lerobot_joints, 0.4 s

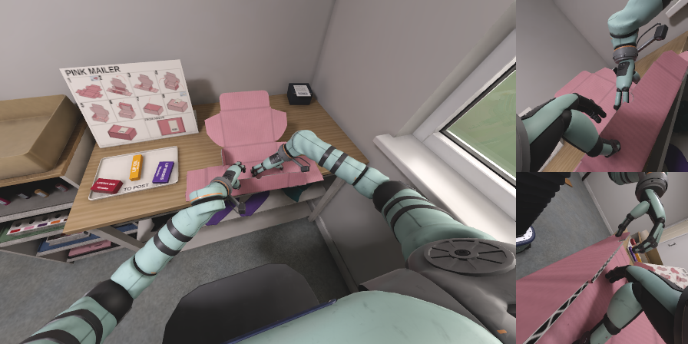R joints 37 45 -33 87 102 -72 -50, 512 -194 807, 25 1 -97, 2 100 2, 81, tips 13 -20 98, 17 98 99, 3 99 99. L joints 32 13 -46 106 16 -65 56, 467 -75 866, 32 -30 -90, -79 44 -42, 42, tips 13 -13 105, 18 -68 105, 3 -68 105. Torso joints 252. Base. Camera 127 -23 1369, 56 -19 -80, -28 -96 3
{"right_j1.pos": 37.0, "right_j2.pos": 45.2, "right_j3.pos": -33.1, "right_j4.pos": 87.3, "right_j5.pos": 101.8, "right_j6.pos": -72.3, "right_j7.pos": -49.6, "right_grip.pos": 100, "right_thumb_x.pos": 13.3, "right_thumb_y.pos": -20.5, "right_thumb_z.pos": 97.7, "right_index_x.pos": 17.4, "right_index_y.pos": 98.4, "right_index_z.pos": 98.6, "right_middle_x.pos": 3.2, "right_middle_y.pos": 99.3, "right_middle_z.pos": 99.4, "left_j1.pos": 32.0, "left_j2.pos": 12.9, "left_j3.pos": -46.5, "left_j4.pos": 106.3, "left_j5.pos": 16.3, "left_j6.pos": -65.5, "left_j7.pos": 56.3, "left_grip.pos": 52, "left_thumb_x.pos": 12.9, "left_thumb_y.pos": -13.2, "left_thumb_z.pos": 104.6, "left_index_x.pos": 17.5, "left_index_y.pos": -67.8, "left_index_z.pos": 105.3, "left_middle_x.pos": 3.5, "left_middle_y.pos": -67.9, "left_middle_z.pos": 105.0, "t1.pos": 251.6, "forward.pos": 0.0, "left.pos": 0.0, "turn_left.pos": 0.0}

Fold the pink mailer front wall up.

{"right_j1.pos": 36.7, "right_j2.pos": 45.0, "right_j3.pos": -33.2, "right_j4.pos": 87.0, "right_j5.pos": 101.6, "right_j6.pos": -72.2, "right_j7.pos": -50.1, "right_grip.pos": 100, "right_thumb_x.pos": 16.0, "right_thumb_y.pos": -18.0, "right_thumb_z.pos": 98.8, "right_index_x.pos": 21.6, "right_index_y.pos": 94.4, "right_index_z.pos": 100.5, "right_middle_x.pos": 3.1, "right_middle_y.pos": 99.4, "right_middle_z.pos": 99.4, "left_j1.pos": 30.1, "left_j2.pos": 12.5, "left_j3.pos": -47.2, "left_j4.pos": 108.4, "left_j5.pos": 13.0, "left_j6.pos": -65.9, "left_j7.pos": 56.5, "left_grip.pos": 46, "left_thumb_x.pos": 13.0, "left_thumb_y.pos": -17.5, "left_thumb_z.pos": 104.3, "left_index_x.pos": 17.5, "left_index_y.pos": -67.9, "left_index_z.pos": 105.3, "left_middle_x.pos": 3.5, "left_middle_y.pos": -68.0, "left_middle_z.pos": 105.1, "t1.pos": 251.2, "forward.pos": 0.1, "left.pos": 0.1, "turn_left.pos": 0.0}
